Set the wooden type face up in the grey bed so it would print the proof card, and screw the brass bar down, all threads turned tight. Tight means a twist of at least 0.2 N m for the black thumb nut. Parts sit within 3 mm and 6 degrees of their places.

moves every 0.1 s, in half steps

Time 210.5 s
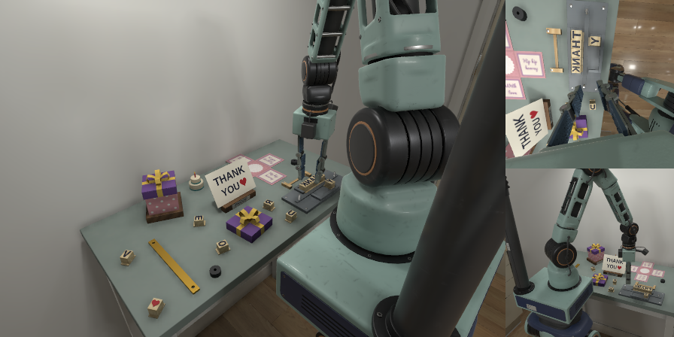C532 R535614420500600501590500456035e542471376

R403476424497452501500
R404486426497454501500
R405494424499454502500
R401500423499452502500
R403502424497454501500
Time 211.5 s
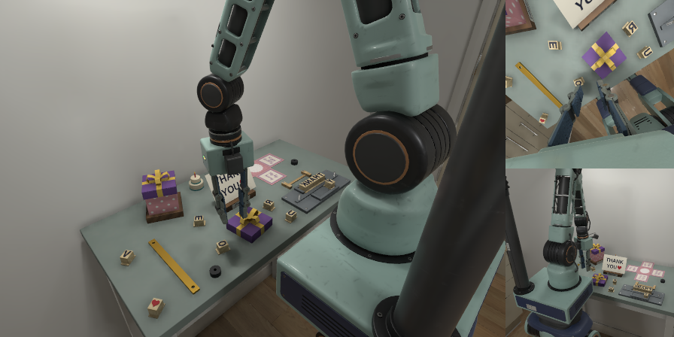C532 R484614380501600500592499540035e524468361

R454542465499478502500
R475544482499488502500
R489534495
R496522498
R500514500
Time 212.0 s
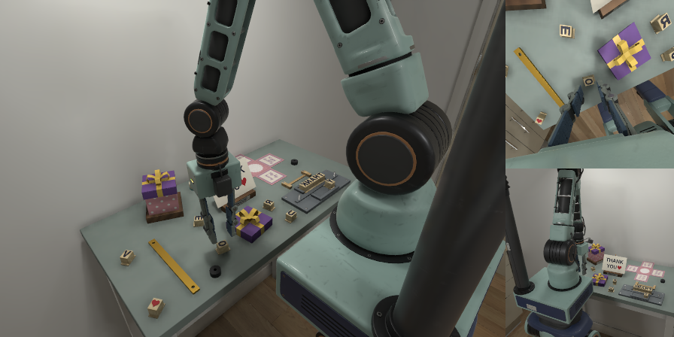C532 R478623376500600500588500548035e513473365

R502510501
R501506503
hold
R500502500
hold
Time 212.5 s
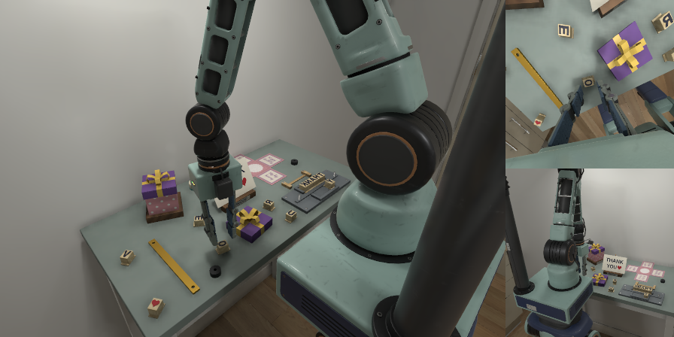C532 R479624376500600500588500547035e512474366

hold
hold
R498510499
R496520500
R497530501
R500530500
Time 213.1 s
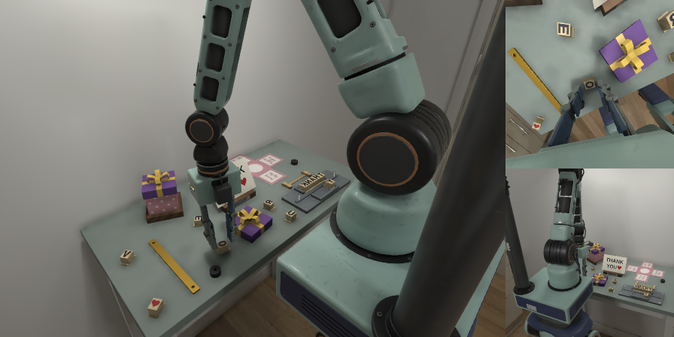C532 R478628376500600500588500547035e508477367

R502524501
R500514500
R500506500
hold
hold
R500500500500500500465
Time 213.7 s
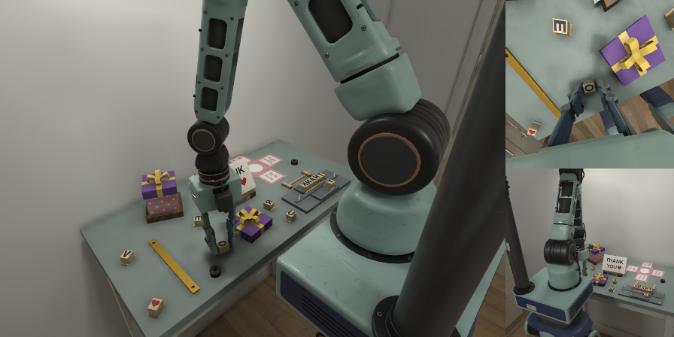C532 R478632376500600500588500547035e504479368

hold
hold
hold
hold
hold
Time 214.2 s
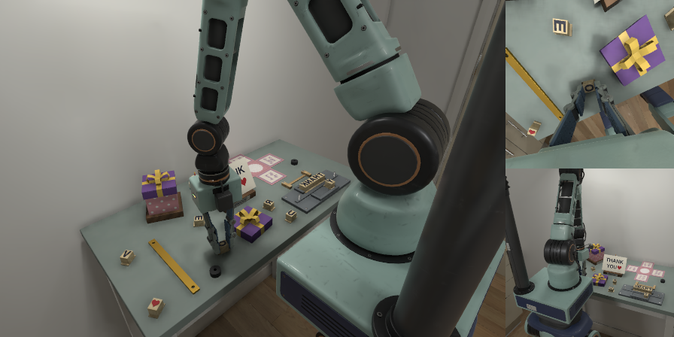C532 R478632376500600500588500547023e504479368

hold
hold
R500474500
R500448500
R505432503500502500500
R513430510500508500500
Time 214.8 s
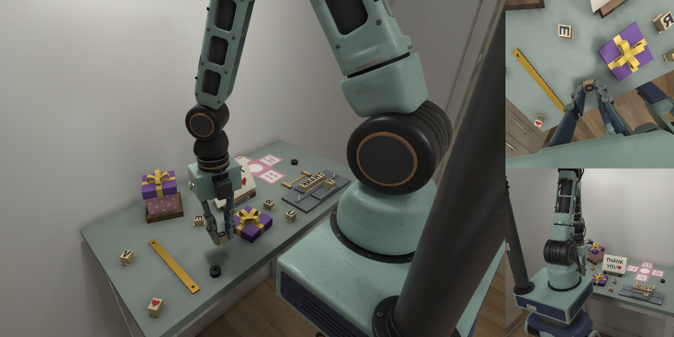C532 R479623376500600501588500547023e513473365

R538432531499520502500
R567440551499534502500
R587460565501544503500
R594480573504548502500
R597492576504550502500
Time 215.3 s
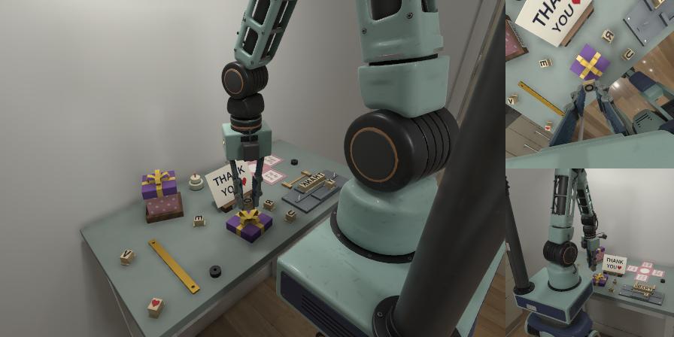C532 R494610388498600501598502521023e533465359

R598494575502550501500
R599496575501550503500
R597500576503550504500
R599508577504550502500e517508530
R597514576502548501500e514512542
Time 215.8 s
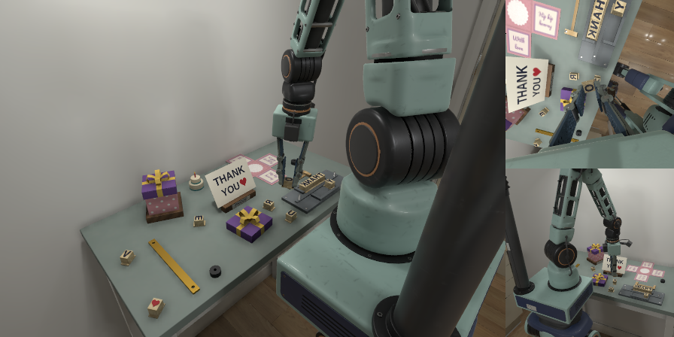C532 R524609411495600504595506469023e542466364

R595520576501548503500
R596524574501548503500
R588528568501544503500
R576528560503538504500
R555528543502528501500
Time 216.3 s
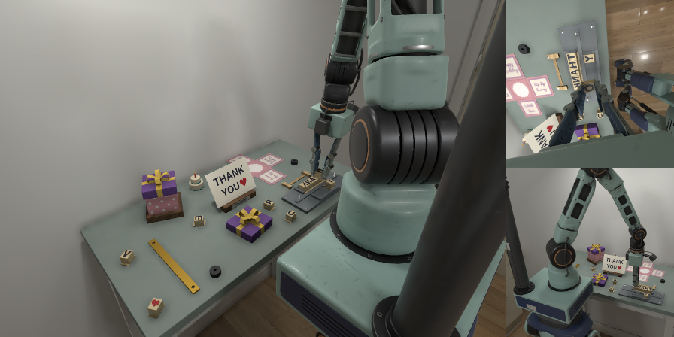C532 R548616431493600506573510433023e550472379

R534528527502518501500
R515524511
R504518502
R500514500
R498510499
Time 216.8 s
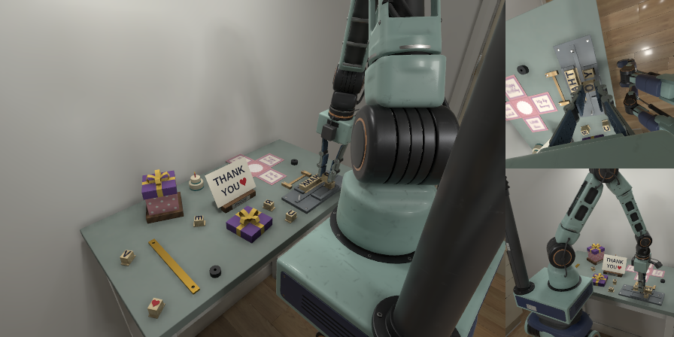C532 R553621434493599508568511427023e553476386

R500506500
R500504500
hold
hold
hold
R500506500
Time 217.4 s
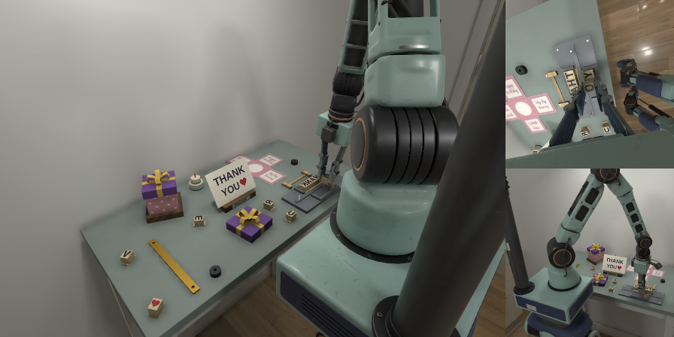C532 R553622434493599508568511427023e553476386

R500516500498502499500
R500522500
R498522499500500500500
R499518497
R501512498
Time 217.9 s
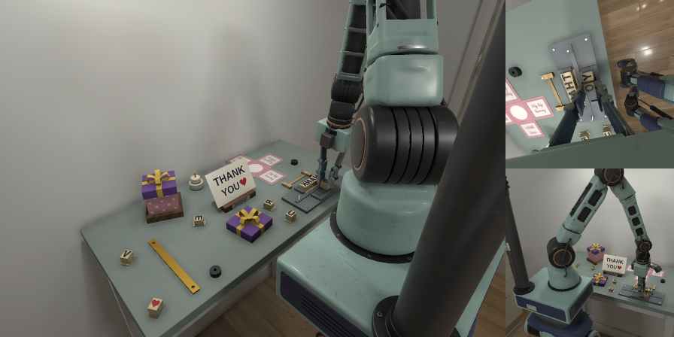C532 R552627434493599507567510427023e554479390

R503508499
R504504500
R504504502495500496500
R500504504491500491500
R498508504489500490500
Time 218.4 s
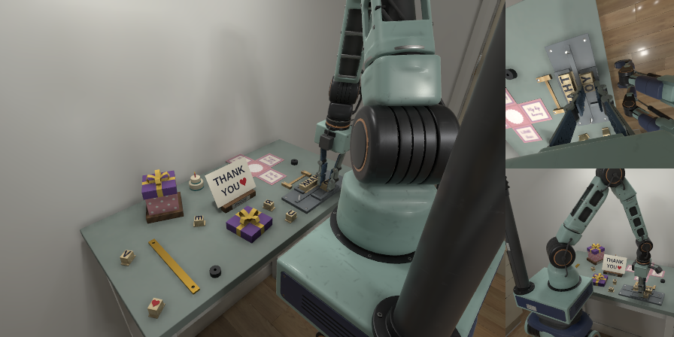C532 R553629434495600505567507426023e550481393

R498508504493500492500
R499504502495500496500
hold
hold
R502504501500500500510
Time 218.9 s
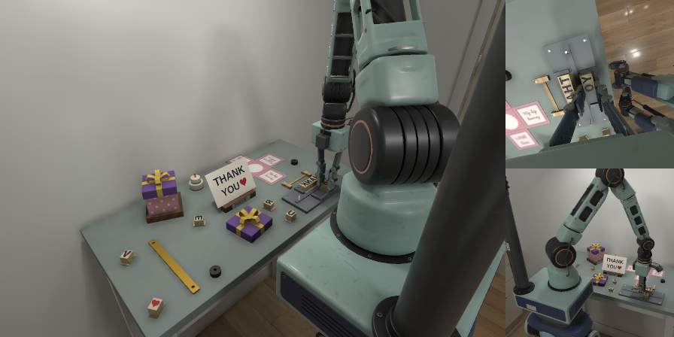C532 R553630435499600500568500426023e546482395

R502504501500500500508
hold
hold
R497496501500500500504
R497476501
